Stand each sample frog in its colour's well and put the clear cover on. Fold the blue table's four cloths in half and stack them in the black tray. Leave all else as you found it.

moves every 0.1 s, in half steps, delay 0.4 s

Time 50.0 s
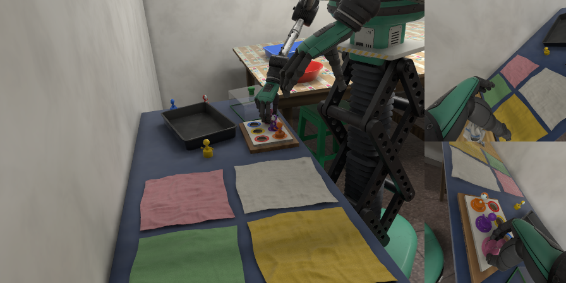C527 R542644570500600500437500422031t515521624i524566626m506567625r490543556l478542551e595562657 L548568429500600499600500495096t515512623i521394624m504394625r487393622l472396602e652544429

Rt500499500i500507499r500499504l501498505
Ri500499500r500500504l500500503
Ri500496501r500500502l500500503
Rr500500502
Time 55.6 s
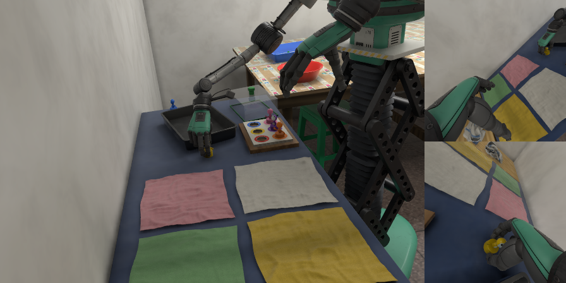C527 R480648525499600500484500401031t515523625i524569625m507569625r490540566l479539559e545573597 L548568429500600499600500495096t515512623i521394624m504394625r487393622l472396602e652544429

Rt501518496i499496498m499496497
Rt501515496i499494498m499494497r500500497l501500497
Rt501515496i499492498m500492497r500500497
Rt501514497r500500497l501501498
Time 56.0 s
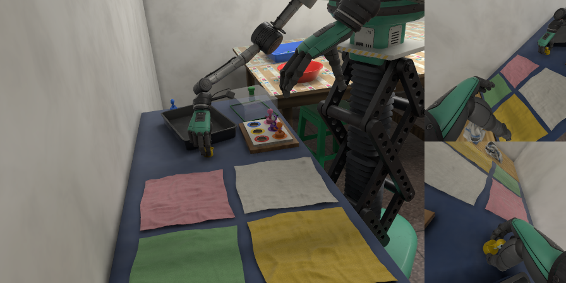C527 R480648525499600500484500401029t515523624i524566625m507566626r490540566l479539559e545573597 L548568429500600499600500495096t515512623i521394624m504394625r487393622l472396602e652544429

Rm500492498r500500497l500500498
hold
Rr500500497l500500498
R500498500
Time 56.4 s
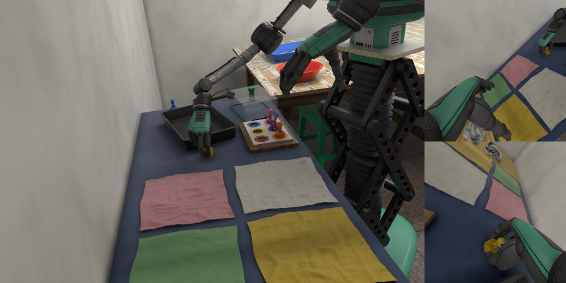C527 R480648525499600500484500401027t515526624i524567625m506567625r490540562l479539556e545573597 L548568429500600499600500495096t515512623i521394624m504394625r487393622l472396602e652544429

R500490500
R500478500r499501499l500501499
R500464500
R500452500
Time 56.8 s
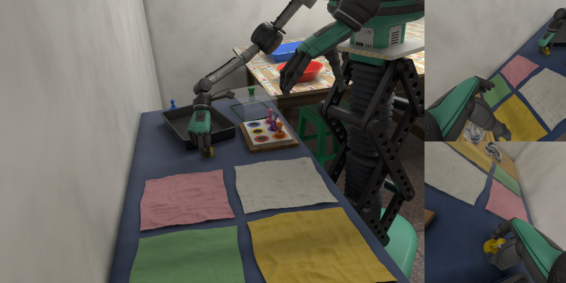C527 R480648525499600500484500401027t515525624i524567625m506567625r491540559l479539553e545573597 L548568429500600499600500495096t515512623i521394624m504394625r487393622l472396602e652544429

R504436503t501515496r500501499l500501499
R511428506
R529434519500508500500
R551450531500516500500r500502499
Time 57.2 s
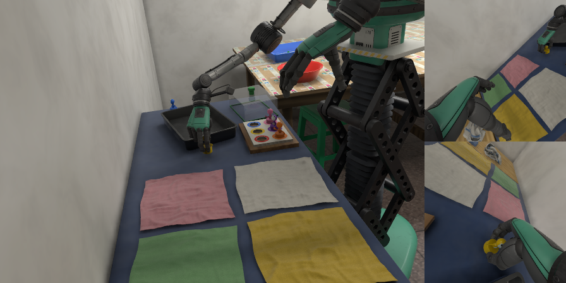C527 R480643525499600500484500401027t515525624i524567625m506567625r490541557l479540552e545573599 L548568429500600499600500495096t515512623i521394624m504394625r487393622l472396602e652544429

R572472541500522498500
R585488547500526498500
R591498550500526500500
R591500550500526500500
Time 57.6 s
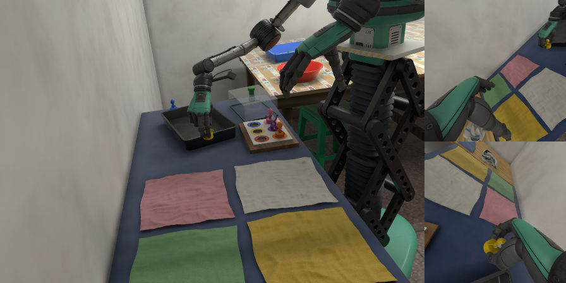C527 R484630527499600500480500402027t515525624i524567625m506567625r490541557l478541551e545572608 L548568429500600500600500495096t515512623i521394624m504394625r487393622l472396602e652544429

R589498550500526500500
R589498550500526498500
R587500548500526498500
R580502544500524498500
